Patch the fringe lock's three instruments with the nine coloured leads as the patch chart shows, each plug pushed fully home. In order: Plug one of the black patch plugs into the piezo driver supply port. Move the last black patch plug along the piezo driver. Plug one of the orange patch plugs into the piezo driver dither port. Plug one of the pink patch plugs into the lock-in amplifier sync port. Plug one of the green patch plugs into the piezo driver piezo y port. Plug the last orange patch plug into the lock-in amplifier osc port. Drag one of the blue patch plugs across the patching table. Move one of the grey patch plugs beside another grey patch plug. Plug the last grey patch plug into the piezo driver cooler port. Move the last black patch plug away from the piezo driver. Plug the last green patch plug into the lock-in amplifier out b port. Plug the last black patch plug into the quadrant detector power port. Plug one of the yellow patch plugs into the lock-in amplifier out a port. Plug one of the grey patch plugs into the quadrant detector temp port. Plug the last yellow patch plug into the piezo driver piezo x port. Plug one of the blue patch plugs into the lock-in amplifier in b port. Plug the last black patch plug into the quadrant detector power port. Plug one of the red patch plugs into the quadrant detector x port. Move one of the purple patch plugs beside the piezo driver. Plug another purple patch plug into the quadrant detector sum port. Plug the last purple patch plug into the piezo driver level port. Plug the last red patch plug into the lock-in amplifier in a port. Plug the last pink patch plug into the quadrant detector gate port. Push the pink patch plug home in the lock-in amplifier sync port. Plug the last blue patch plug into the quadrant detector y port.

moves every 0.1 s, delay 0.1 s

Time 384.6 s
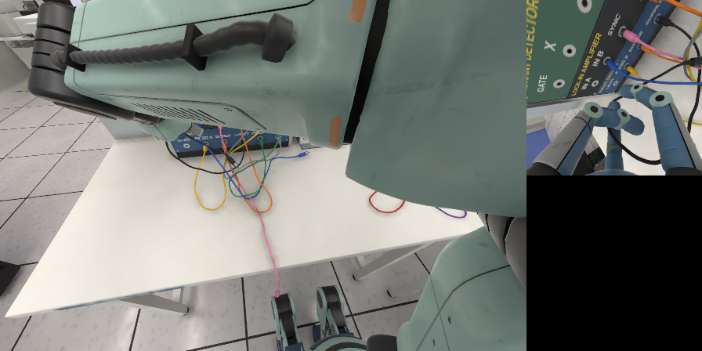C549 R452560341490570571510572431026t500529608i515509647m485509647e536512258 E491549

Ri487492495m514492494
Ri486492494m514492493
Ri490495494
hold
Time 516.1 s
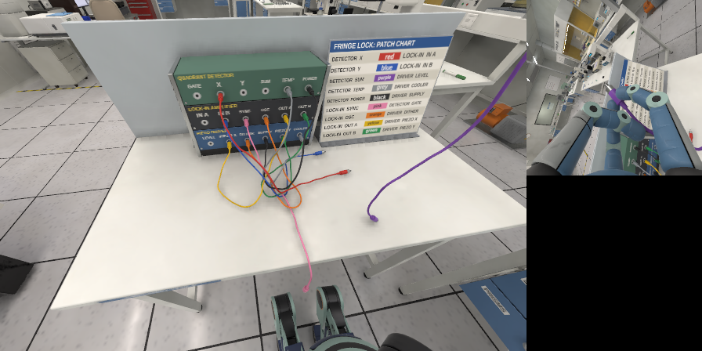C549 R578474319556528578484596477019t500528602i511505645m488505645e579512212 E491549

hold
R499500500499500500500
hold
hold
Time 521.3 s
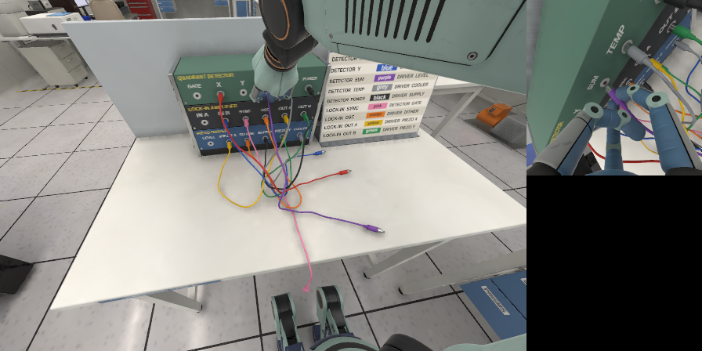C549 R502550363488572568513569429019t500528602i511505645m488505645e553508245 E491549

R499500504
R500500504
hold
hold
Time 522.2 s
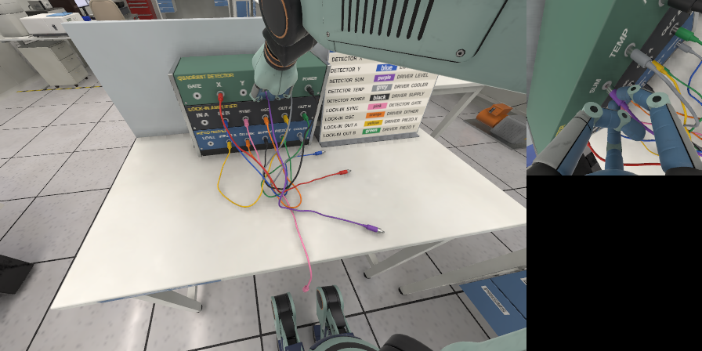C549 R502550364488572568513569429020t500528602i510505645m488506646e553508246 E491549

R499501502t500500498i485494490
Ri486497492m515495491
hold
hold
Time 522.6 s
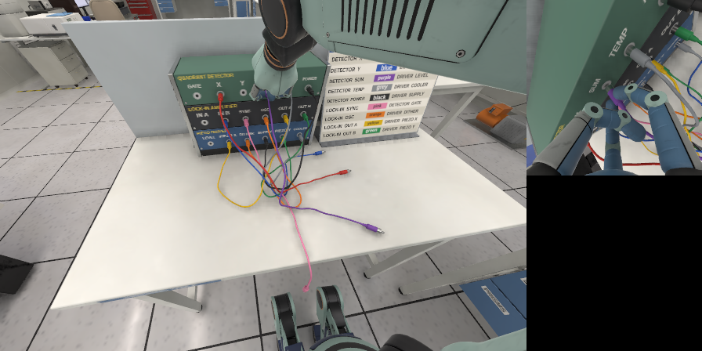C549 R502550364488572568513569429018t500528600i510502643m488503644e553508246 E491549

hold
hold
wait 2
R500502502500500500500
hold
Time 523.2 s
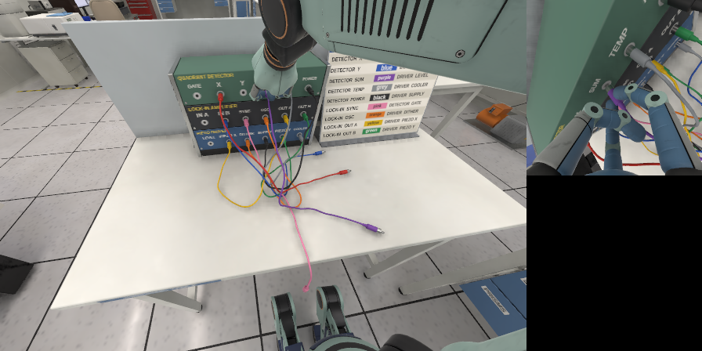C549 R502551364488572568513569429018t500528600i510502643m488503644e553508246 E491549

R499502505
R499501507
R499501508
R498501508
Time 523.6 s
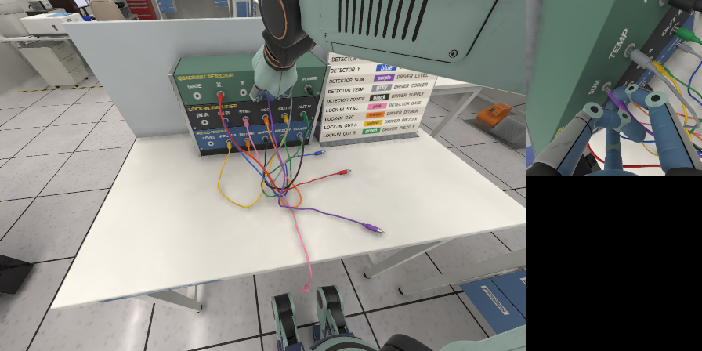C549 R502551366488572568513569429018t500528600i509503643m488504644e552508247 E491549

R498501507
R498501507
hold
hold
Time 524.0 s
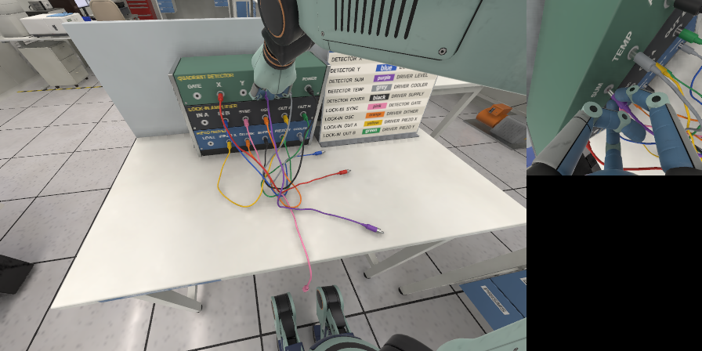C549 R501551367488573568513569429017t500528600i509505643m489504643e551508248 E491549

hold
hold
Ri503502499m498502499
Ri508504499m492504499
Ri508504499
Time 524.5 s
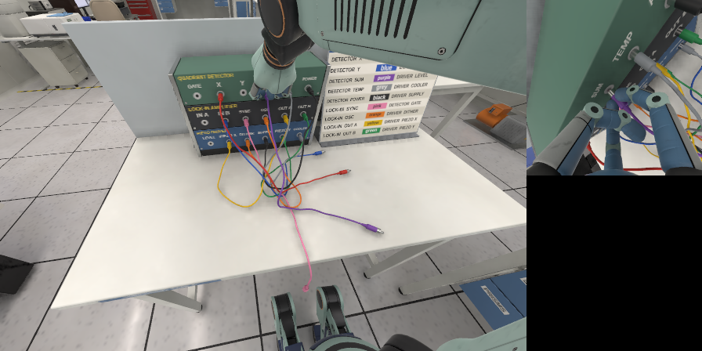C549 R501551367488572568513569429019t500528600i510505642m488504643e551508249 E491549

Ri508505498m492504498
Rt500500501i505503501m497503501
Ri501501503m501501503
Rt500500502i496498502m506499502
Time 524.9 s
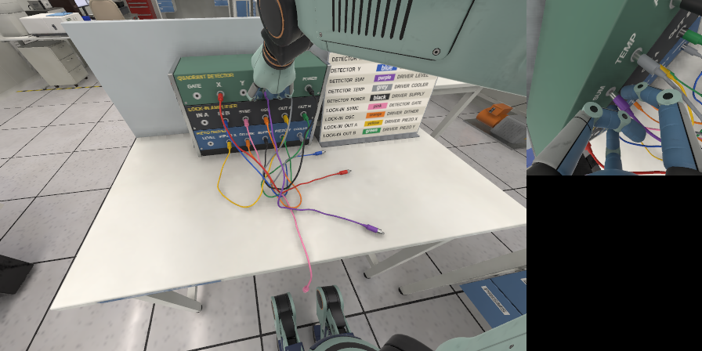C549 R501551367488572568513569429031t500528601i518510642m480509642e551508249 E491549

Ri495498502m505499502
Ri497499503m503500502
hold
hold
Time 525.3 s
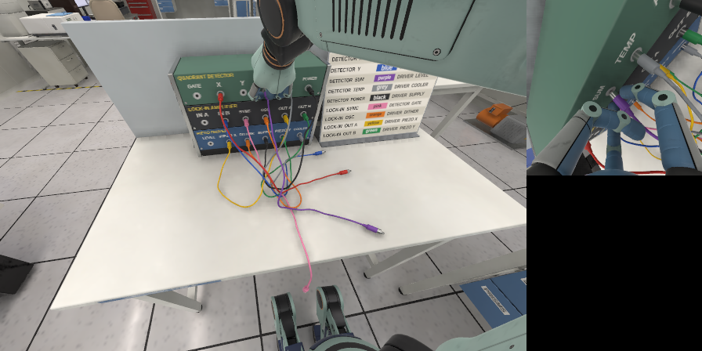C549 R501551367488572568513569429026t500528602i515509645m485509646e551508249 E491549

hold
R501500494495501499500
R502500488491502498500
R502500485489502498500
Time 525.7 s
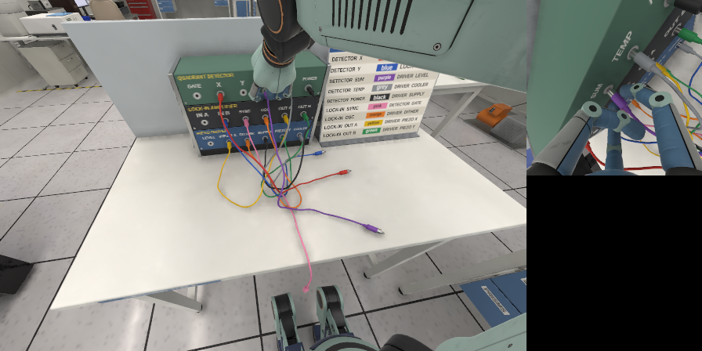C549 R502551364490578562513563423026t500528602i515509647m485509646e551508249 E491549

R502500486490502499500
R501500492493501499500
hold
hold
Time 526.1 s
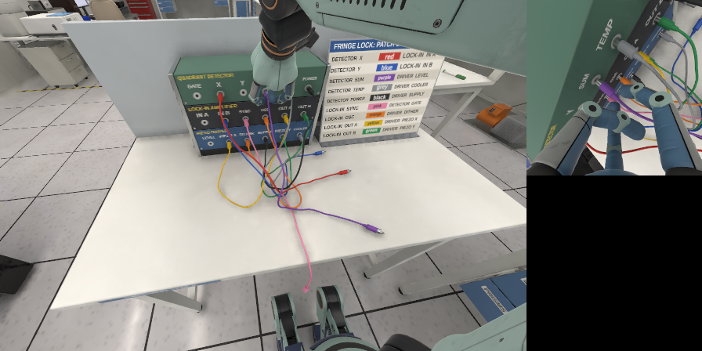C549 R502551361492583555513556418026t500528602i515509647m485509646e550509250 E491549

hold
Ri492495500m508495500
Ri488492495m512493496
Ri487492494m512493495
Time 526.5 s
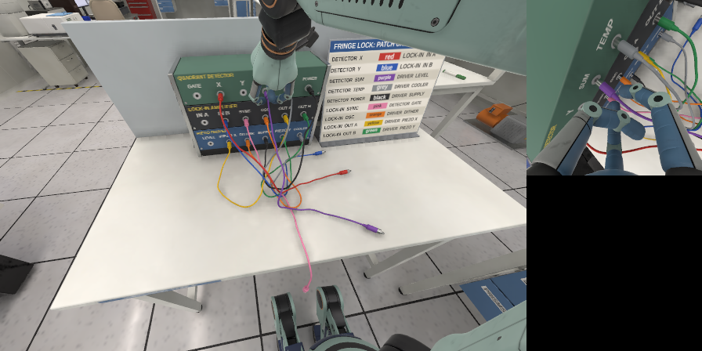C549 R502551361492583555513556418018t500528602i510506647m490506646e550509251 E491549

Ri489494494m511494494
Ri484492490m515493491
Ri483493489
Rt500500499
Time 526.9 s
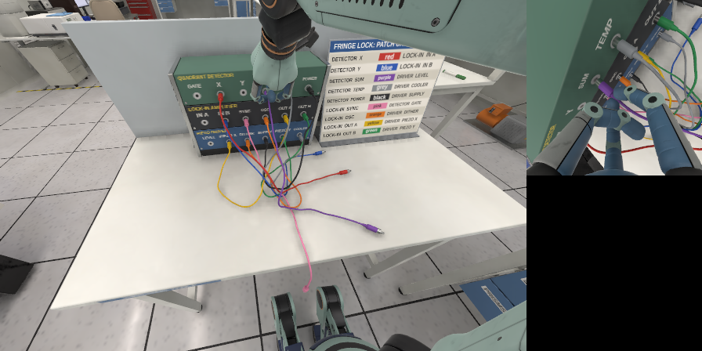C549 R502551361492583555513556418014t500528602i508502645m491502645e550509251 E491549

Rt500500498i484496490m515496492
hold
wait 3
R499500502
R499500503
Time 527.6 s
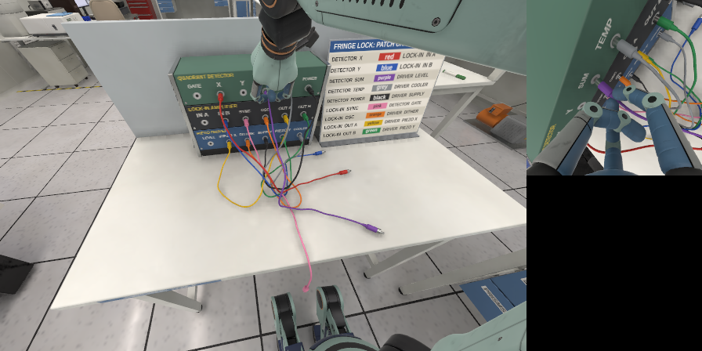C549 R502551361492583555513556418014t500528600i508502644m491502645e550509251 E491549

R499501506
R499501509
R498501511
R498501512
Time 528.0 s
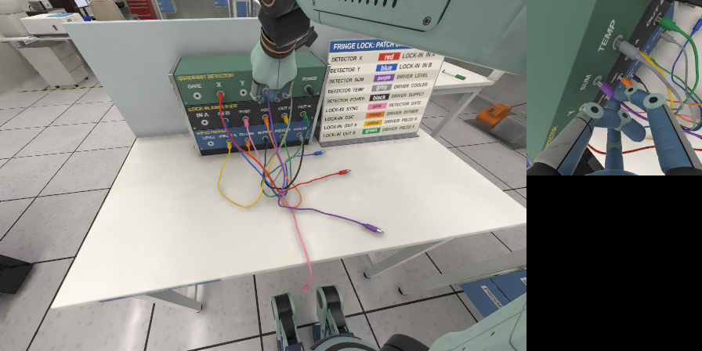C549 R502551363492583555513555418016t500528601i507505645m492506645e549509253 E491549

R498501511
R498501510
R499502510
R499502508t500500501
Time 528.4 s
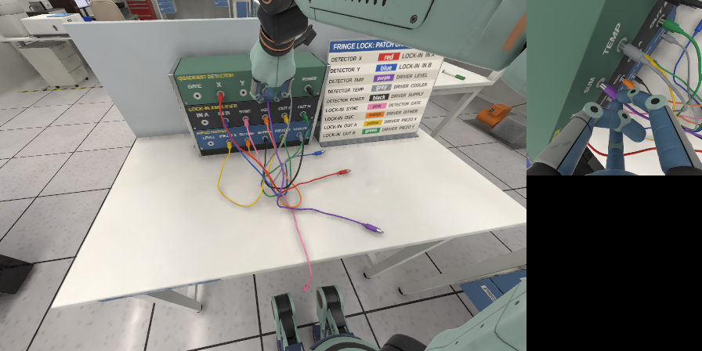C549 R502551364492583555513555418019t500528600i507509645m491510646e548510254 E491549

R499502504
R500502500t500500502
R500502500
hold
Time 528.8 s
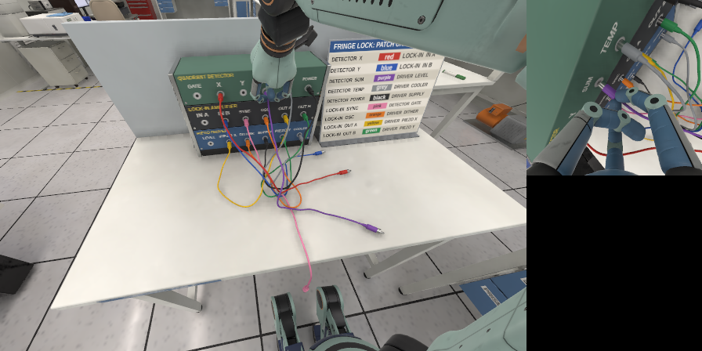C549 R502551362492583555513556418015t500528602i507505644m491506645e549509252 E491549

hold
hold
R499499504
R499498505
R498499507
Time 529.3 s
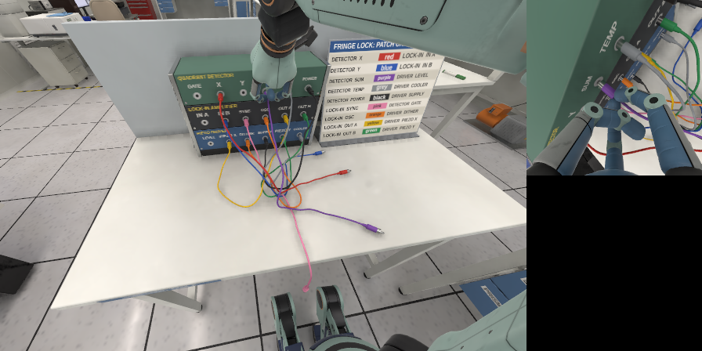C549 R502551362492583555513556418015t500528602i507505644m491506645e549509253 E491549

R498500509
R498501511
R498501512
R498501510
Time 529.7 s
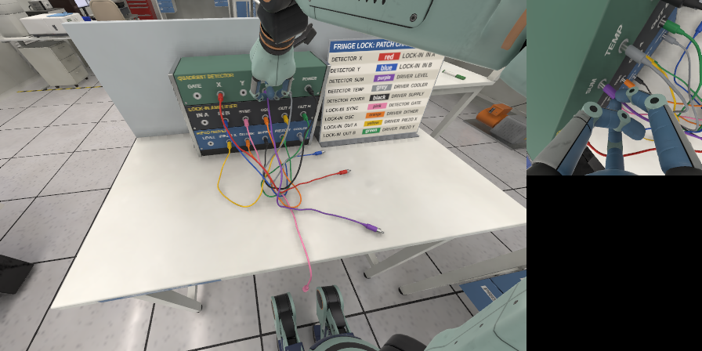C549 R501550364492583555513555418017t500528603i507507645m492508646e548510255 E491549

R498502511
Rt500500498
R498503509
R499504504
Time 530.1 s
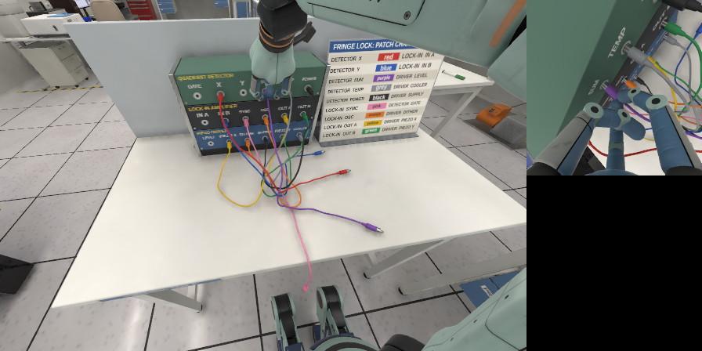C549 R501550365492583555513555418019t500528601i507509645m492510646e547510256 E491549

R500504501
R500503501
Rt500500501i485493491m515493492
hold
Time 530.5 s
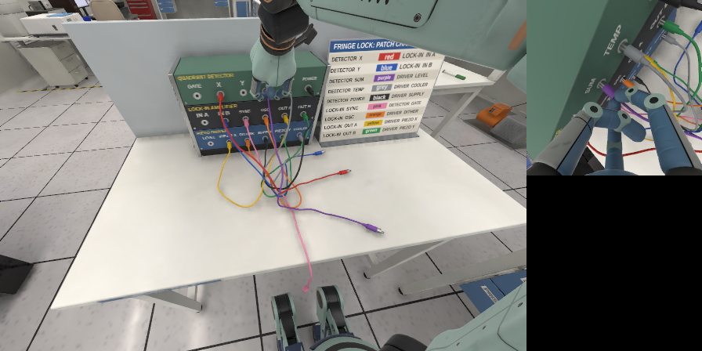C549 R502551363492583555513556418015t500528601i507505644m491506645e548509253 E491549

hold
Rt500500501i508504499m492504499
hold
Rt500500499i508504499m492504499
Rt500499498i509505500m491504500
